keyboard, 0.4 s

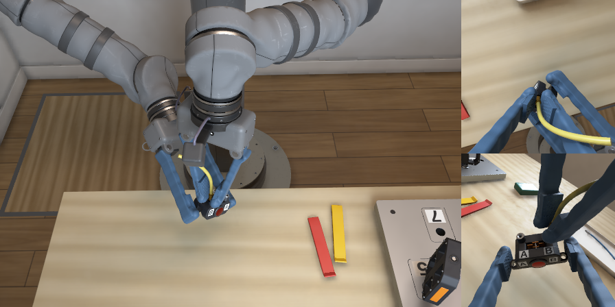R -47 620 381, 42 37 -83, -65 -51 -56, 72. L -39 572 373, -9 98 -19, -90 0 43, 6. Camera 698, -1 78 62, 100 2 0

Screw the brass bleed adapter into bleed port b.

R> x10 L> k3 e34 l7 z15
